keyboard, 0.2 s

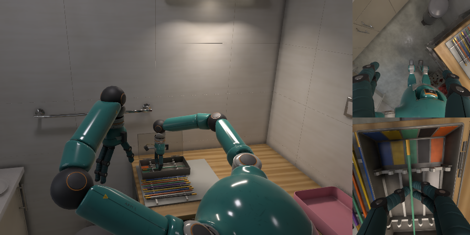R -73 768 1362, -1 100 0, -24 0 97, 2, tips 0 -10 145, 12 9 147, -12 9 147. L -183 467 819, 0 100 0, 50 0 87, 126, tips 0 75 145, 12 -74 147, -12 -74 147. Base. Camera 806, 1 33 94, 100 -2 0

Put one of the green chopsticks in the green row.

R> thumb 0 -5 1 index 0 4 1 middle 0 5 1
